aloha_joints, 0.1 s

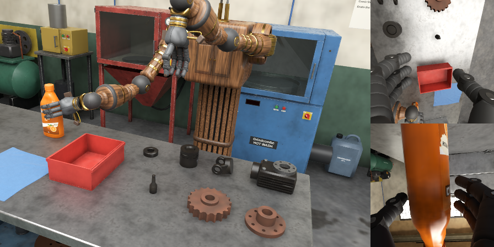R joints 40 15 54 -58 -84 -7, 650 -608 1020, -1 -94 -34, 100 -2 0, 78, tips 0 -51 145, 23 44 147, 0 44 147, -23 44 147. L joints 92 -20 28 -4 -110 -166, 739 4 1303, 18 1 -98, 98 -9 18, 68, tips 0 44 145, 23 -42 147, 0 -42 147, -23 -42 147. Torso joints 834. Camera 1689 369 1542, -88 -28 -39, -33 94 8
[1.602, -0.353, 0.497, -0.062, -1.925, -2.899, 0.54, 0.000, 0.044, 0.145, 0.023, -0.042, 0.147, 0.000, -0.042, 0.147, -0.023, -0.042, 0.147, 0.694, 0.263, 0.949, -1.011, -1.472, -0.130, 0.62, 0.000, -0.051, 0.145, 0.023, 0.044, 0.147, 0.000, 0.044, 0.147, -0.023, 0.044, 0.147, 0.834]

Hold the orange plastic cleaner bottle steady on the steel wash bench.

[1.637, -0.355, 0.451, -0.027, -1.950, -2.900, 0.54, 0.000, 0.044, 0.145, 0.023, -0.042, 0.146, 0.000, -0.042, 0.146, -0.023, -0.042, 0.146, 0.699, 0.277, 0.923, -0.999, -1.450, -0.118, 0.54, 0.000, -0.046, 0.145, 0.023, 0.039, 0.147, 0.000, 0.039, 0.147, -0.023, 0.039, 0.147, 0.834]
